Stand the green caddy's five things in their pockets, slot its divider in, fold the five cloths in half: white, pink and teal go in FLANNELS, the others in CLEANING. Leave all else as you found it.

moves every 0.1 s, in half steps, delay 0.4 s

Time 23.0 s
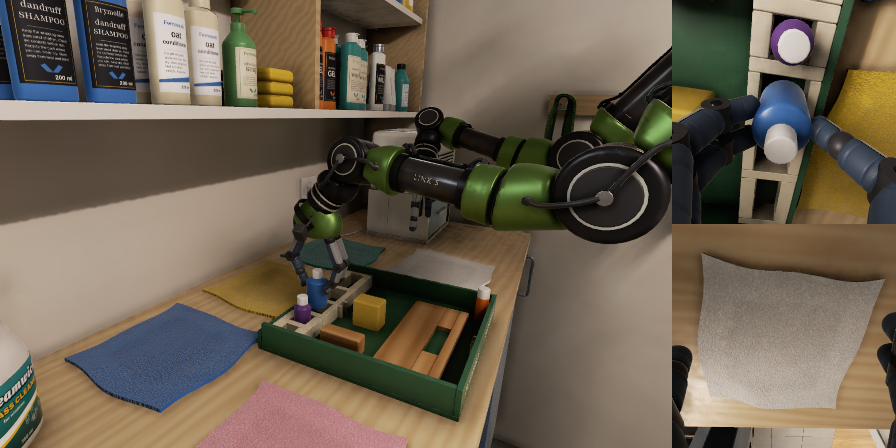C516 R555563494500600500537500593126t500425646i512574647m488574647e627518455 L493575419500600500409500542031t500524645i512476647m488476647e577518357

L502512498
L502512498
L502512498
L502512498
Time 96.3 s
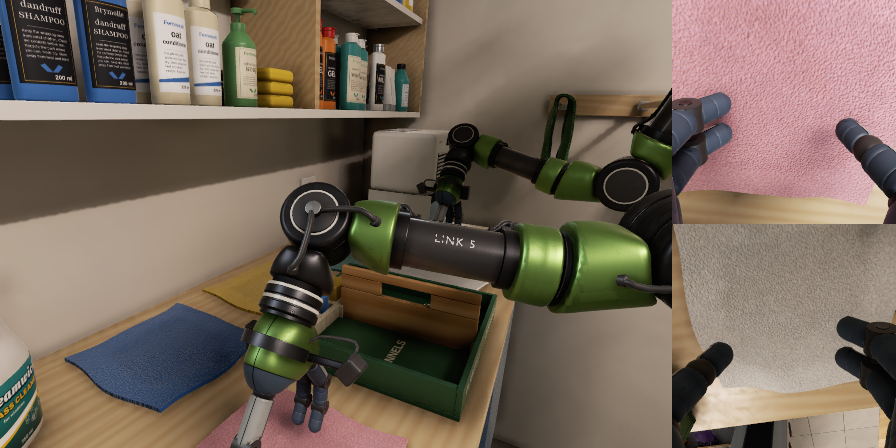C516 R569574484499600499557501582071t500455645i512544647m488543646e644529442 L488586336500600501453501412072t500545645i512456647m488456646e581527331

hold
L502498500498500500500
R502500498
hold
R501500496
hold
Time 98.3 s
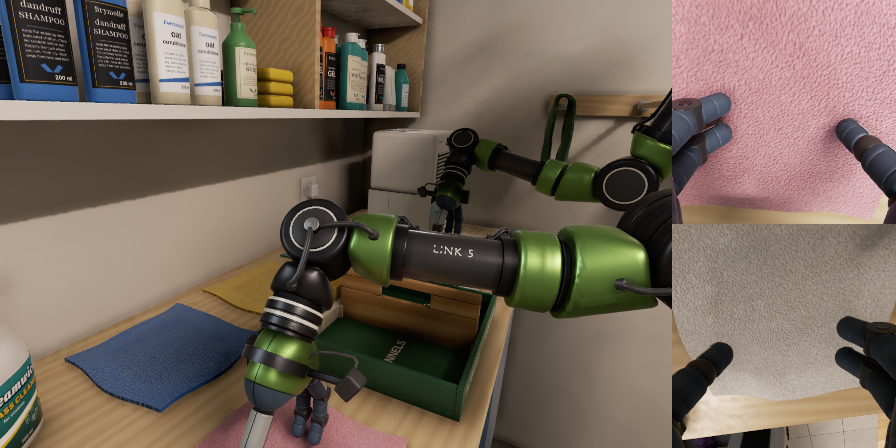C516 R570575485500600499557501582071t500455645i512544647m488543646e645529442 L488589336500600500453500412072t500545645i512456647m488456646e581527331

L502498500
hold
hold
hold
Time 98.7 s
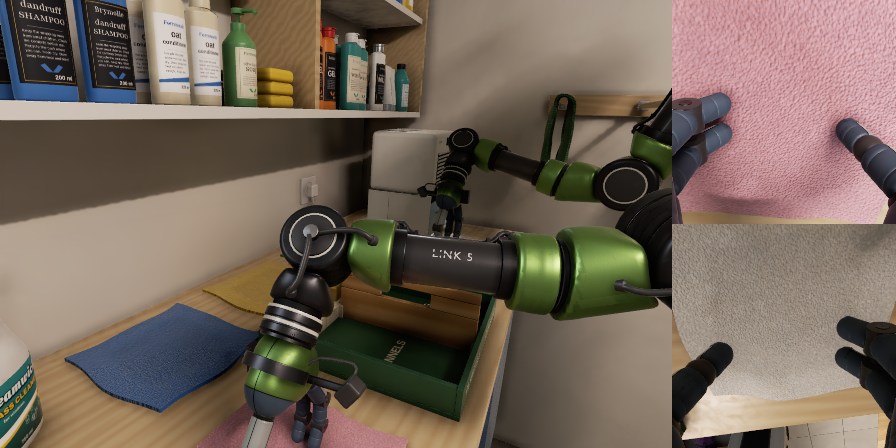C516 R570575485500600499557501582071t500455645i512544647m488543646e645529442 L488591336500600500453500412072t500545645i512456646m488456646e581526331

hold
Lt500499501
Lt500498500i500502500m500502500
L502502500t500495500i500505500m500505500
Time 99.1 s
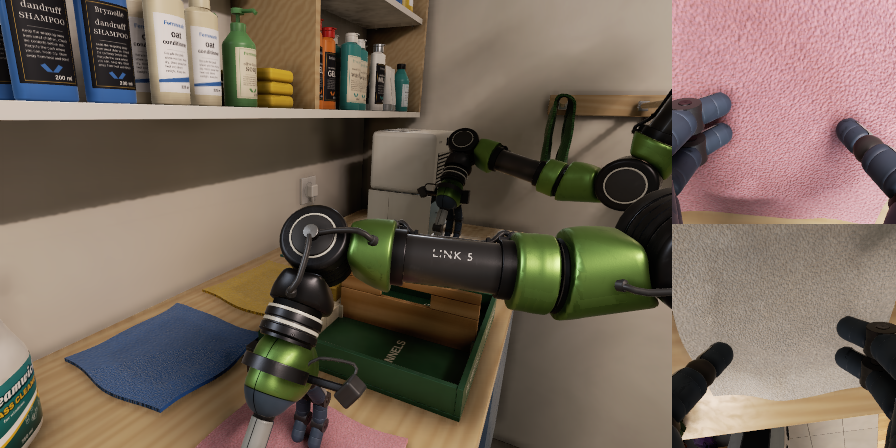C516 R570575485500600499557501582071t500455645i512544647m488543646e645529442 L488591336500600500453500412072t500545645i512456646m488456646e581527331

L502504500
L502506500t500495500i500505500m500505500
Lt500495500i500505500m500505500
Lt500495500i500505500m500505500
Lt500495500i500505500m500505500
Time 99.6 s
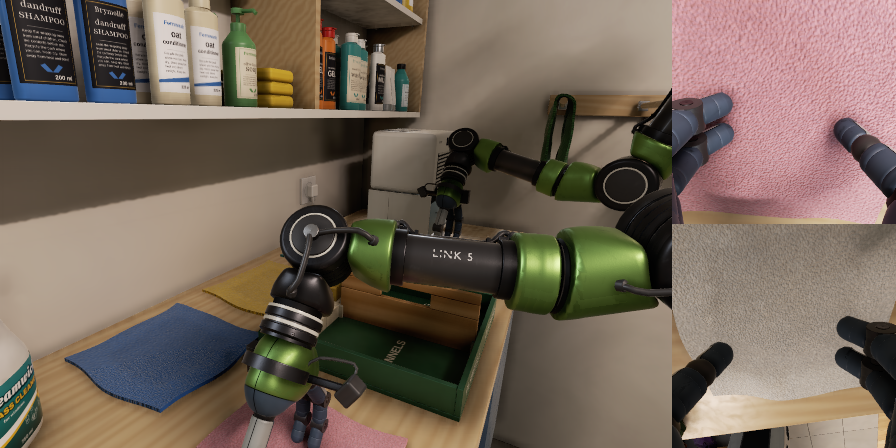C516 R570575485500600499557501582071t500455645i512544647m488543646e645529442 L488591336500600500453500412066t500542645i512459646m488459646e581527331

L502506498t500495500i500505500m500505500
Lt500495500i500505500m500505500
Lt500495500i500505500
Lt500495500m500505500
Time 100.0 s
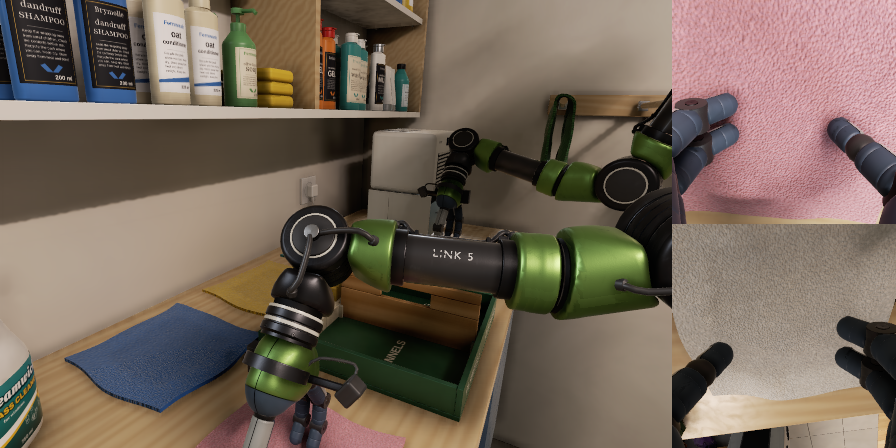C516 R570575485499600499557501582071t500455645i512544647m488543646e645529442 L488591336500600500453500412058t500537645i512462646m488463646e581526331

Lt500495500i500505500m500505500
Lt500495500
Lt500495500i500505500m500505500
Lt500495500
L502504498t500495500i500505500m500505500
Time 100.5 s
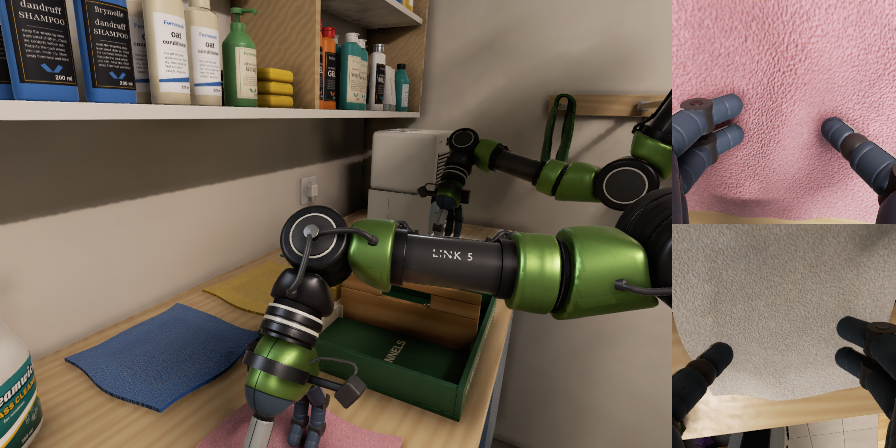C516 R570575485499600499557501582071t500455645i512544647m488543646e645529442 L488591336500600500453500412052t500534645i512464646m488465646e580526331

Lt500495500
L502506498t500495500i500504500m500505500
Lt500495500i500504500
Lt500495500i500504500m500504500
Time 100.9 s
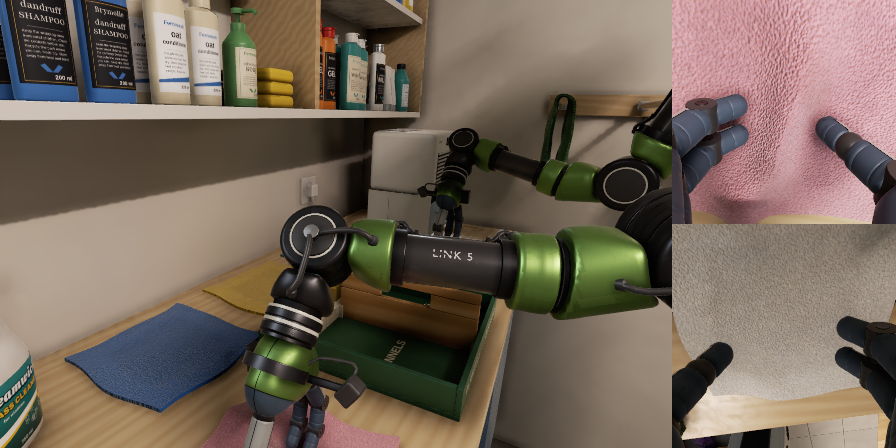C516 R570575485499600499557501582071t500455645i512544647m488543646e645529442 L488591336500600500453500412043t500529646i512468646m488469646e580526331

Lt500495500i500504500m500504500
Lt500495500i500504500m500504500
Lt500495500i500504500m500504500
Lt500495500i500504500m500504500
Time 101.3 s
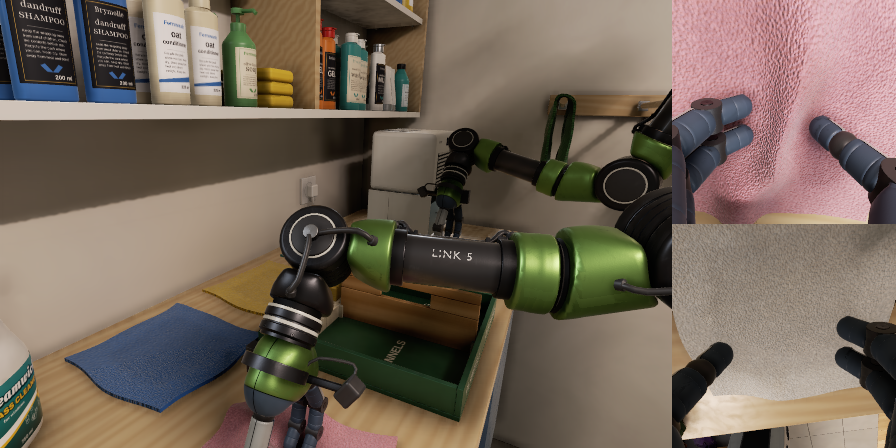C516 R570575485499600499557501582071t500455645i512544647m488543646e645529442 L488591336500600500453500412037t500525646i512471646m488472646e580526331

Lt500495500i500504500m500504500
Lt500495500i500504501m500504501
L504504499t500495500i500504501m500504501
Lt500495500i500504500m500505500
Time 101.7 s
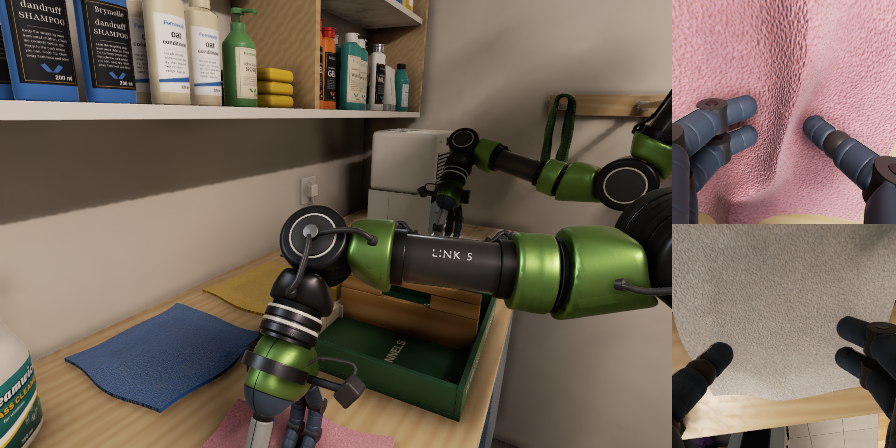C516 R570575485499600499557501582071t500455645i512544647m488543646e645529442 L488591336500600500453500412028t500520646i512475646m488476646e580526331

L504506497t500495500i500506500m500506500
Lt500494500i500506500m500506500
Lt500494500m500506500
Lt500494499i500506499m500507499
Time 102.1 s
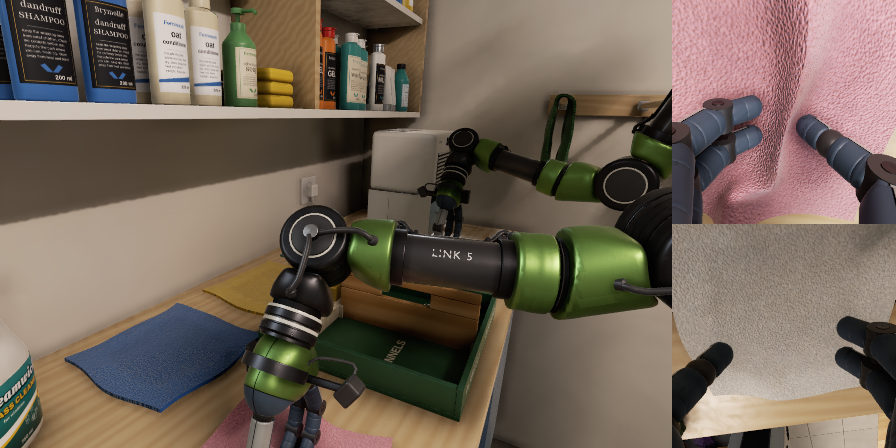C516 R570575485499600499557501582071t500455645i512544647m488543646e645529442 L488591336500600500453500412021t500516646i512478647m488478647e580526331

Lt500493499i500506499m500507499
Lt500493499i500506499m500507499
Li500506500
Lt500497499i500502500m500503499
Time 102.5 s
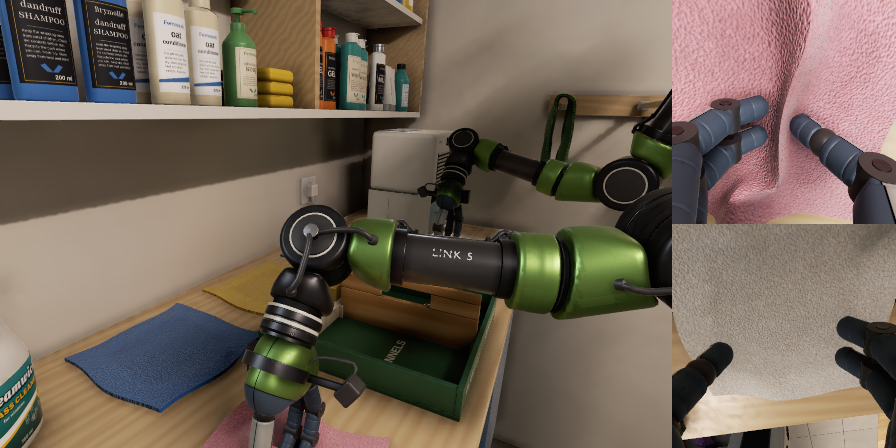C516 R570575485499600499557501582071t500455645i512544647m488543646e645529442 L488591336500600500453500412012t500511646i512481647m488482647e580526331

Lt500491496i500507498m500508497
Lt500486494i500511496m500512496
Lt500485492i500513495m500513495
hold
hold
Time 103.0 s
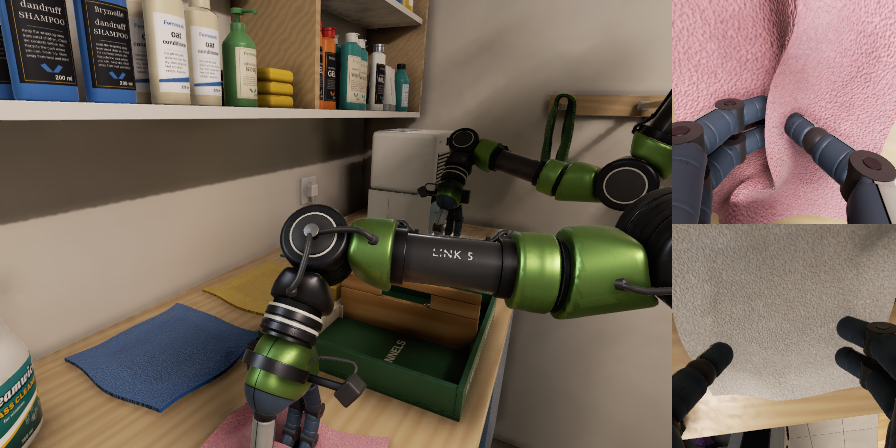C516 R570575485499600499557501582071t500455645i512544647m488543646e645529442 L488591336500600500453500412007t500508646i512483647m488485647e580526331

hold
hold
hold
hold
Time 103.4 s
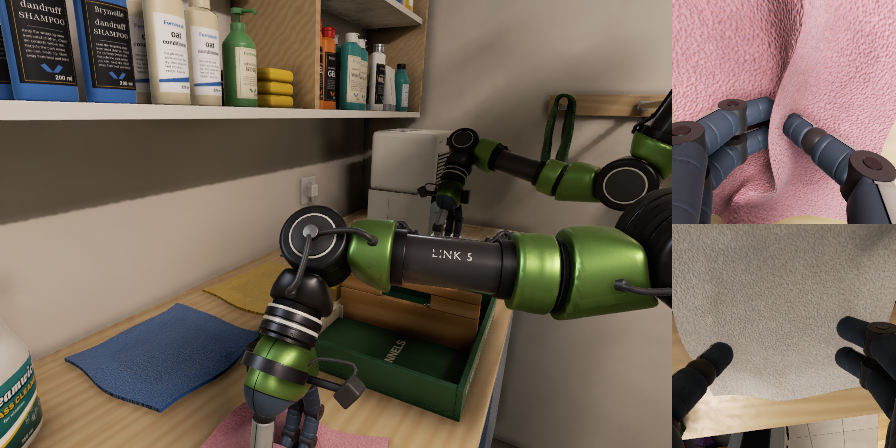C516 R570575485500600499557501582071t500455645i512544647m488543646e645529442 L488591336500600500453500412004t500507646i512486646m488486646e580526331

L504506499
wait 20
L504502499
L504496499
L504490499
L502482500
L502474500
L502470500
L502468500
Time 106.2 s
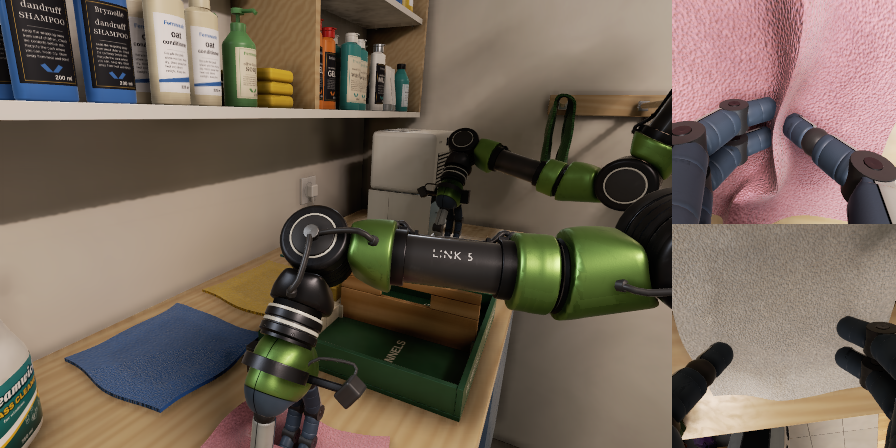C516 R570575485500600499557501582071t500455645i512544647m488543646e645529442 L488590336500600500453500412003t500507646i512487646m488487646e581527331

L502468500
L502468500
L502470500
L502472498
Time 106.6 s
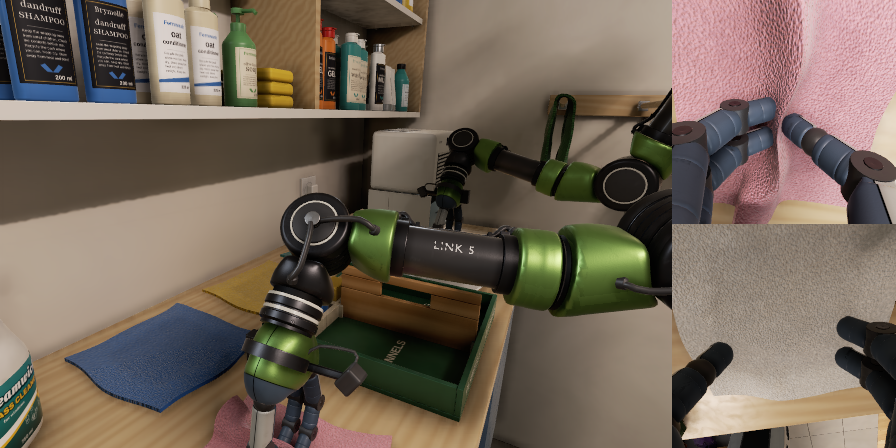C516 R570575485500600499557501582071t500455645i512544647m488543646e645529442 L488586336500600500453500412003t500507646i512487646m488487646e581527331

L502474498
L502478498
L502484500
L502490500
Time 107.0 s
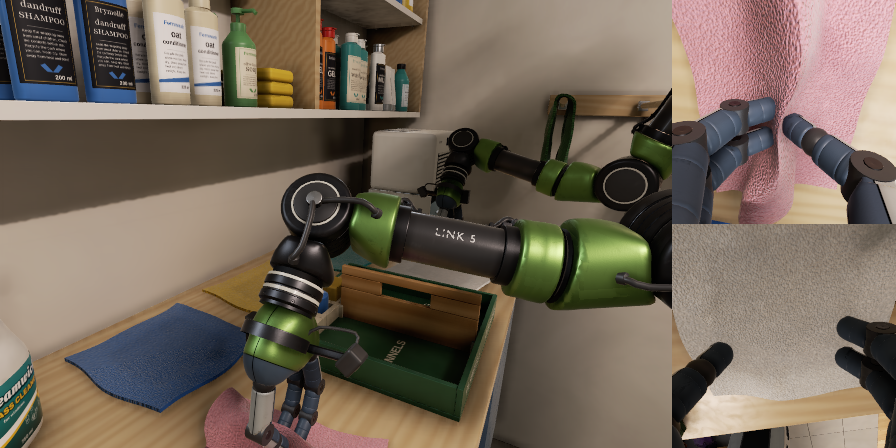C516 R570575485500600499557501582071t500455645i512544647m488543646e645529442 L488581336500600500453500412003t500507646i512487646m488487646e581527331

hold
hold
hold
hold
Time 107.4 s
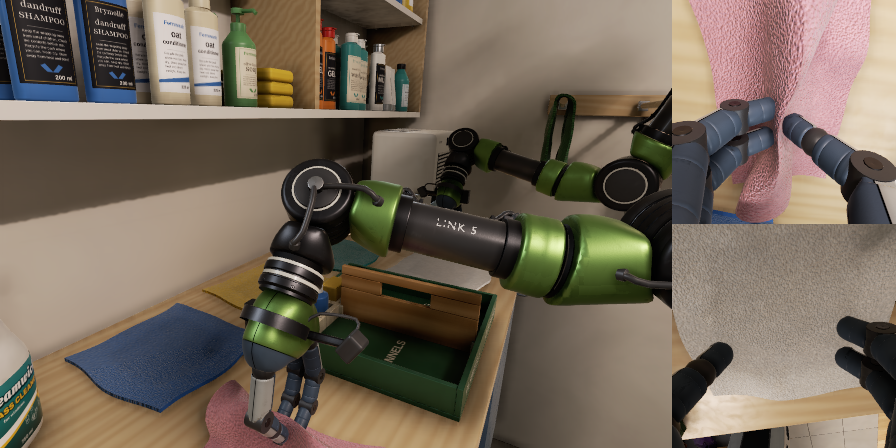C516 R570575485500600499557501582071t500455645i512544647m488543646e645529442 L488578336500600500453500412003t500507646i512487646m488487646e581527331

hold
hold
L500498498
hold
hold
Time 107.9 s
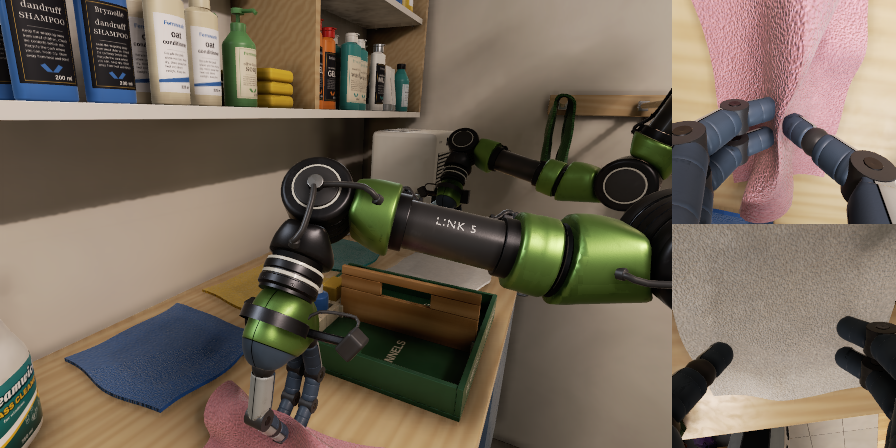C516 R570575485500600499557501582071t500455645i512544647m488543646e645529442 L488578336500600500453500412003t500507646i512487646m488487646e581527331

hold
hold
hold
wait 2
L504492499
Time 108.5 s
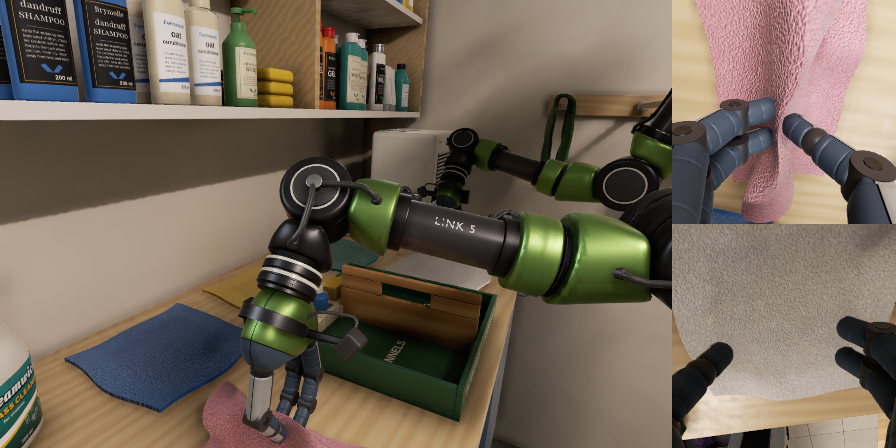C516 R570575485500600499557501582071t500455645i512544647m488543646e645529442 L488578336500600500453500412003t500507646i512487646m488487646e581527331

L504484499
L502474500
L502466500
L502460500
L502456500
L502454500
L502452500
